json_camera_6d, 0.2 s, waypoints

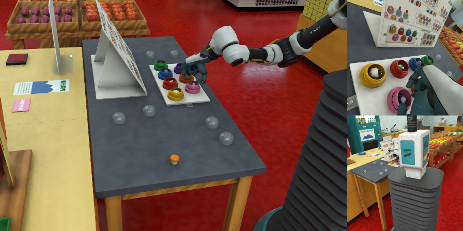R 75 -131 1292, -5 84 55, -80 -36 48, 21, tips 17 22 106, 17 71 108, 6 44 72, -10 40 64, -21 40 57. Base. Camera 1463, 5 -84 -55
{"arm": {"position": [0.075, -0.131, 1.292], "rotation": [-0.602, 0.409, -0.686, -0.797, -0.364, 0.482], "gripper": 0.021, "thumb": [0.017, 0.022, 0.106], "index": [0.017, 0.071, 0.108], "middle": [0.006, 0.044, 0.072], "ring": [-0.010, 0.040, 0.064], "little": [-0.021, 0.040, 0.057]}, "base": [0.000, 0.000, 0.000]}

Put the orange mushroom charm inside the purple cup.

{"arm": {"position": [0.058, -0.082, 1.209], "rotation": [-0.334, 0.499, -0.800, -0.941, -0.221, 0.255], "gripper": 0.020, "thumb": [0.017, 0.022, 0.106], "index": [0.017, 0.072, 0.108], "middle": [0.006, 0.044, 0.074], "ring": [-0.010, 0.040, 0.066], "little": [-0.021, 0.040, 0.059]}, "base": [0.000, 0.000, -0.001]}
